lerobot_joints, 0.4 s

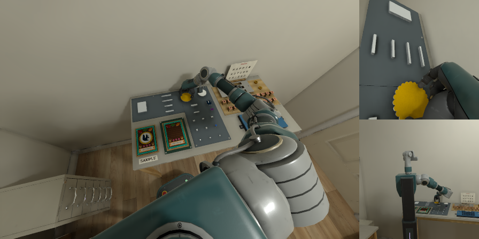R joints 28 50 -29 74 82 -58 -48, 568 -325 40, 1 0 -100, 71 71 1, 37, tips 15 12 124, 15 83 126, 7 44 63, -10 42 56, -22 42 51. Torso joints 787. Base. Head -28 60. Camera 113 -36 667, 43 -23 -87, -46 -89 0
{"j1.pos": 28.0, "j2.pos": 50.2, "j3.pos": -29.2, "j4.pos": 74.5, "j5.pos": 82.2, "j6.pos": -57.7, "j7.pos": -48.4, "grip.pos": 38, "thumb_x.pos": 14.7, "thumb_y.pos": 12.0, "thumb_z.pos": 124.5, "index_x.pos": 15.5, "index_y.pos": 83.3, "index_z.pos": 125.8, "middle_x.pos": 6.7, "middle_y.pos": 44.5, "middle_z.pos": 63.5, "ring_x.pos": -10.1, "ring_y.pos": 42.1, "ring_z.pos": 56.3, "little_x.pos": -22.0, "little_y.pos": 42.1, "little_z.pos": 50.9, "t1.pos": 787.0, "forward.pos": 0.0, "left.pos": 0.0, "turn_left.pos": 0.0, "pan.pos": -27.6, "tilt.pos": 60.5}

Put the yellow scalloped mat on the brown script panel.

{"j1.pos": 15.6, "j2.pos": 57.0, "j3.pos": -30.6, "j4.pos": 98.2, "j5.pos": 73.6, "j6.pos": -49.6, "j7.pos": -28.7, "grip.pos": 22, "thumb_x.pos": 14.9, "thumb_y.pos": 19.1, "thumb_z.pos": 123.6, "index_x.pos": 15.9, "index_y.pos": 76.7, "index_z.pos": 125.6, "middle_x.pos": 6.7, "middle_y.pos": 44.5, "middle_z.pos": 63.4, "ring_x.pos": -10.2, "ring_y.pos": 42.3, "ring_z.pos": 56.3, "little_x.pos": -21.3, "little_y.pos": 41.3, "little_z.pos": 51.4, "t1.pos": 786.2, "forward.pos": -0.1, "left.pos": -0.1, "turn_left.pos": 0.0, "pan.pos": -27.6, "tilt.pos": 60.5}
